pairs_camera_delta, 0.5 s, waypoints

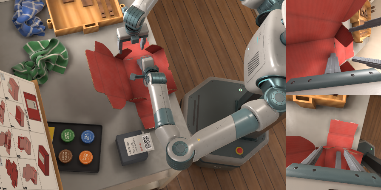R -54 -214 1742, -8 37 93, 96 -23 17, 91. L -14 -158 1803, -27 -38 88, -11 -90 -43, 0. Base. Camera 1616, 11 -38 -92

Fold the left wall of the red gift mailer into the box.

R: position x=+52 y=-10 z=+18 rotation rx=+2.3 ry=+7.1 rz=-2.9 grip=+37 | L: position x=-1 y=+3 z=+6 rotation rx=-0.7 ry=+0.1 rz=-0.4 | base forward=+0 left=+0 turn_left=+0.0
